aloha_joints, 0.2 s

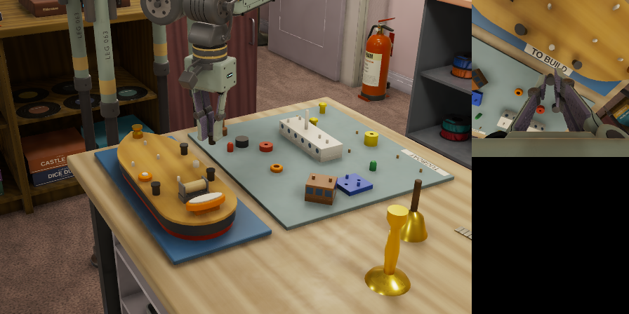R joints -37 108 89 106 73 86 -5, 684 -141 109, 0 1 -100, -90 -44 0, 14. Torso joints 584. Base. Camera 1593 -656 587, -75 47 -46, 53 85 0
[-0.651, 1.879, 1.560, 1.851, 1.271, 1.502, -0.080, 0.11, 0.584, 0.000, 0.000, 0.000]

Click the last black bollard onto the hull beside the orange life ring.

[-0.529, 1.895, 1.562, 1.833, 1.252, 1.498, -0.181, 0.07, 0.584, 0.000, 0.000, 0.000]
